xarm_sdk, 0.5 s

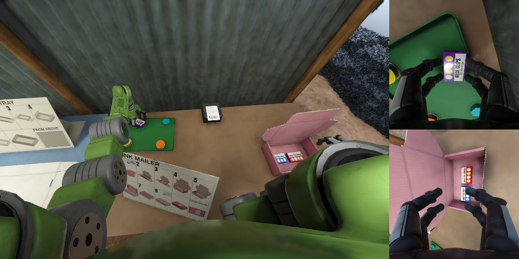R 246 -577 245, 47 -17 -87, -88 0 -48, 43, tips 18 -30 146, 18 30 147, -18 30 147, -18 -29 147. L 663 280 27, 2 0 -100, 84 -54 1, 44, tips 19 30 146, 18 -30 147, -18 -30 147, -18 30 146. Base. Camera 99 -11 775, 52 -7 -85, -14 -99 0
right.set_servo_cartesian([245.6, -577.3, 245.2, -151.3, -8.7, -94.9])
right.set_gripper_position(293)
right.move_thumb(18.5, -29.7, 146.5)
right.move_index(18.4, 29.7, 146.7)
right.move_middle(-18.4, 29.5, 146.5)
right.move_ring(-18.4, -29.5, 146.8)
left.set_servo_cartesian([663.4, 280.3, 26.6, 179.3, -0.6, 57.5])
left.set_gripper_position(295)
left.move_thumb(18.5, 29.9, 145.6)
left.move_index(18.4, -29.8, 146.5)
left.move_middle(-18.4, -30.3, 146.5)
left.move_ring(-18.4, 30.3, 146.5)
base.move(0.0, 0.0, 0.0)

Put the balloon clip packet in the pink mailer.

right.set_servo_cartesian([247.2, -576.6, 245.4, -151.4, -8.7, -94.9])
right.move_thumb(18.9, -29.9, 146.7)
right.move_index(18.4, 30.3, 146.2)
right.move_middle(-18.4, 29.8, 146.6)
right.move_ring(-18.4, -30.3, 146.0)
left.set_servo_cartesian([659.5, 281.0, 25.7, 179.9, -0.2, 57.5])
left.set_gripper_position(344)
left.move_thumb(18.3, 34.6, 147.2)
left.move_index(18.4, -32.3, 146.7)
left.move_middle(-18.4, -32.9, 146.7)
left.move_ring(-18.4, 32.3, 146.7)
base.move(0.0, 0.1, 0.0)
